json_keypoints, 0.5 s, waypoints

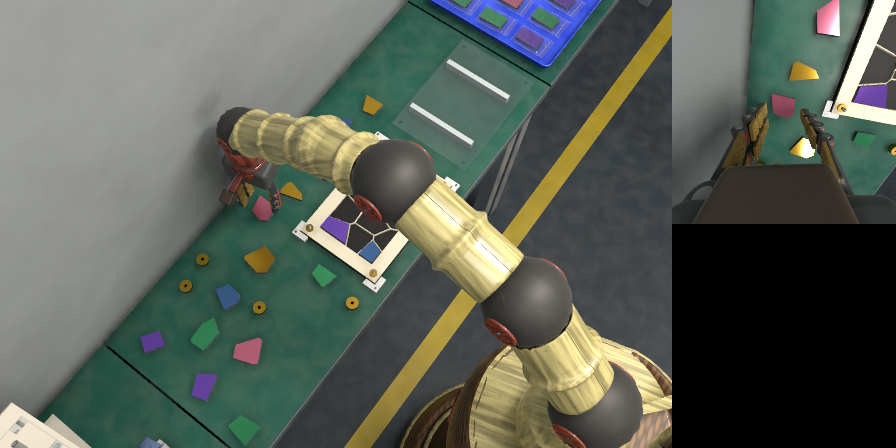R 706 -224 62, -1 1 -100, -100 1 1, 54. Base. Camera 261 308 1520, 18 -34 -92, -92 -40 -3
{"arm": {"points": [706.6, -225.1, 181.9, 742.6, -224.7, 61.6, 669.0, -224.2, 62.1]}, "base": [0.0, 0.0, 0.000]}

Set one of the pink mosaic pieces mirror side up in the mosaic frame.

{"arm": {"points": [707.6, -225.6, 138.0, 743.6, -225.2, 17.7, 669.9, -224.7, 18.2]}, "base": [-0.1, 0.1, 0.000]}
